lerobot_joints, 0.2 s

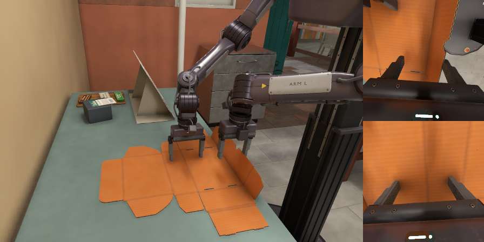R joints 32 4 -48 39 -44 -46 -11, 472 -54 795, 0 8 -100, 100 1 0, 103. L joints 22 21 -62 83 -62 -59 29, 340 49 855, 4 1 -100, -100 0 -4, 81. Torso joints 946. Base. Camera 694 659 1314, -24 -86 -45, -97 25 4
{"right_j1.pos": 31.8, "right_j2.pos": 4.3, "right_j3.pos": -47.8, "right_j4.pos": 39.1, "right_j5.pos": -44.5, "right_j6.pos": -45.8, "right_j7.pos": -11.5, "right_grip.pos": 94, "left_j1.pos": 22.4, "left_j2.pos": 20.8, "left_j3.pos": -62.3, "left_j4.pos": 82.6, "left_j5.pos": -62.0, "left_j6.pos": -58.8, "left_j7.pos": 28.7, "left_grip.pos": 73, "t1.pos": 945.6, "forward.pos": 0.0, "left.pos": 0.0, "turn_left.pos": 0.0}

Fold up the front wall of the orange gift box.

{"right_j1.pos": 31.5, "right_j2.pos": 4.2, "right_j3.pos": -48.9, "right_j4.pos": 37.9, "right_j5.pos": -42.0, "right_j6.pos": -44.0, "right_j7.pos": -12.8, "right_grip.pos": 95, "left_j1.pos": 25.5, "left_j2.pos": 19.2, "left_j3.pos": -61.8, "left_j4.pos": 77.9, "left_j5.pos": -60.5, "left_j6.pos": -57.1, "left_j7.pos": 25.8, "left_grip.pos": 73, "t1.pos": 944.4, "forward.pos": 0.0, "left.pos": 0.0, "turn_left.pos": 0.0}
